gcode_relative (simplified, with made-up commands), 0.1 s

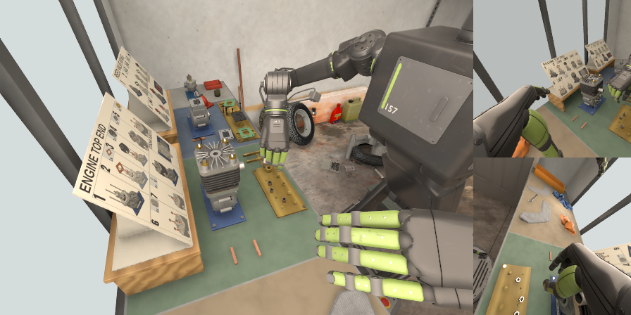R 366 -108 184, -1 0 -100, 40 91 0, 10, tips 15 29 124, 15 65 125, 7 44 74, -10 40 66, -21 39 60. L 411 231 358, 4 -51 -86, -88 38 -27, 96, tips 8 30 114, 22 -117 119, 4 -118 124, -14 -119 117, -38 -123 85. Base. Camera 610 320 623, -20 -73 -65, -95 30 -4

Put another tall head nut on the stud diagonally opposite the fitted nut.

T1 G91 G1 X-4.8 Y1.4 Z-15.5 A0.1 B-0.2 C4.2 S10.1
